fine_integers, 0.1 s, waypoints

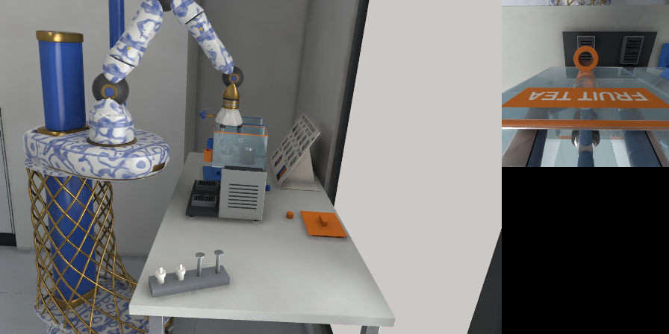R 369 228 957, -1 -2 -100, 1 100 -2, 15, tips 0 -14 146, 13 8 146, -13 8 145. Base. Camera 1026 -928 1349, -41 85 -32, 88 46 9
36857,22771,95696,-209,-31272,325,1454,0,-1442,14572,1320,849,14571,-1323,844,14544,0,0,0

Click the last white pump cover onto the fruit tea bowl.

36826,22683,94644,-208,-31258,351,43,0,529,13407,-1044,-606,12953,1012,-554,12946,-22,31,-1
